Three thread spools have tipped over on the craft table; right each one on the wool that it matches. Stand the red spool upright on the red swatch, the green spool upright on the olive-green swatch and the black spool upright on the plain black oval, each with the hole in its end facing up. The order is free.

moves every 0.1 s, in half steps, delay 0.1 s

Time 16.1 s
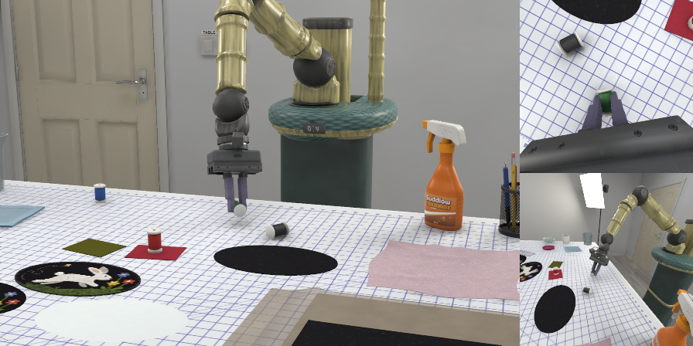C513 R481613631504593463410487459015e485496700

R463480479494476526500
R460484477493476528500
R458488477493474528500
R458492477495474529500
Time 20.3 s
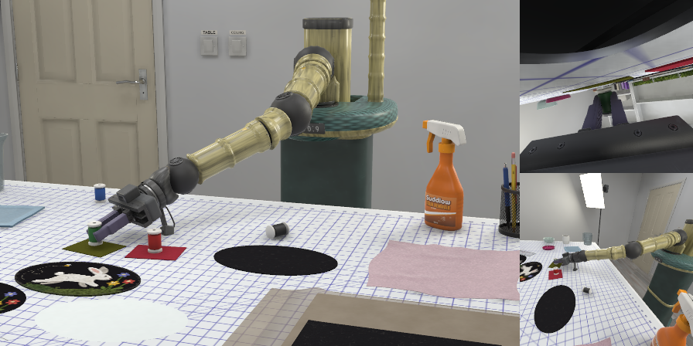C513 R413616592432536436568500427015e512569674

R500504500500500500527
R500500500
hold
hold
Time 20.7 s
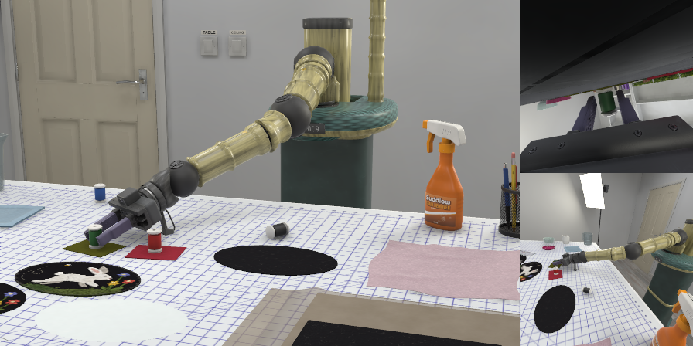C513 R413617592432536436568500427042e512570674

hold
hold
R511490510
R521478520
R537470523501500498500
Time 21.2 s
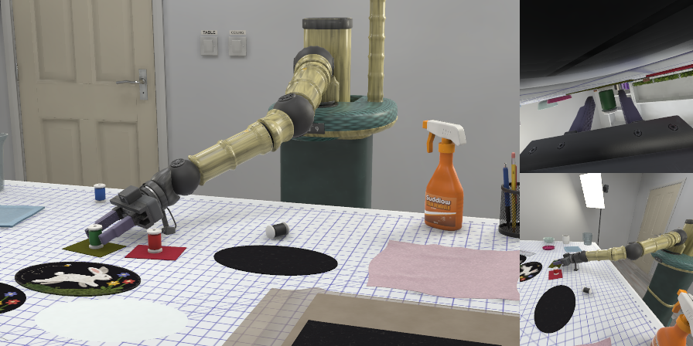C513 R415614594432536436568500427042e517568673

R549470527504500496500e566448484
R570476526506500492500e574434486
R590482525507502490500
R604486521507502490500
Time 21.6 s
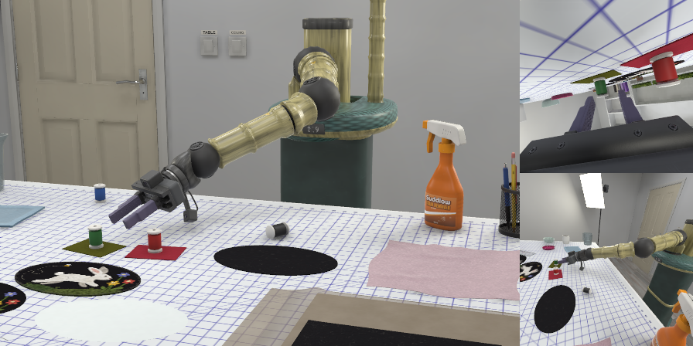C513 R430609600434542438568499427042e534556670

R607492518508502488500
R608492517508502488500
R610492517510502489500
R610492517510502489500
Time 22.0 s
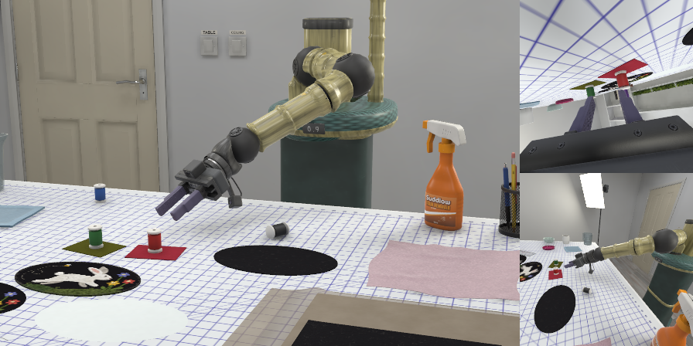C513 R451607603436549441567497426042e548546671

R610492517508502488500
R610492517508502488500
R608492517508502488500
R608490517508502488500
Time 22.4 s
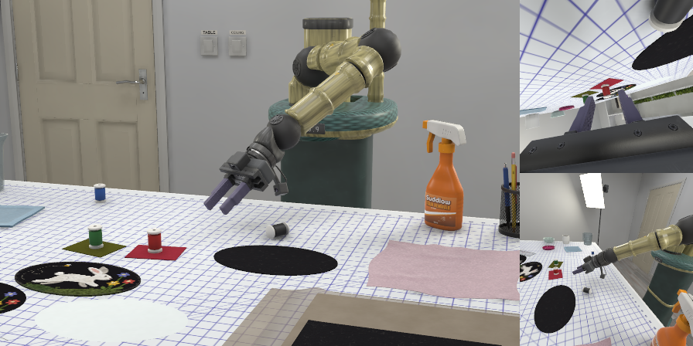C513 R478605608441559445565496425042e566528678

R604490517510502489500
R594494514507502490500
R583498513506502492500
R568506507506502492500
